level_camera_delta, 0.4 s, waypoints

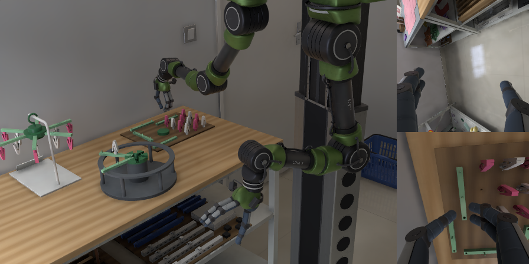R -213 867 2251, 0 100 0, 71 0 -70, 21, tips 0 -20 145, 12 18 147, -12 19 146. L 29 831 1161, -63 71 -31, 63 71 31, 126, tips 0 75 145, 12 -74 147, -12 -74 147. Base. Camera 955, -2 41 91, 100 5 0

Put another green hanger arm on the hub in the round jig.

R498565499500500501501t500501500i500500500m500500500 L500500500 B500500500
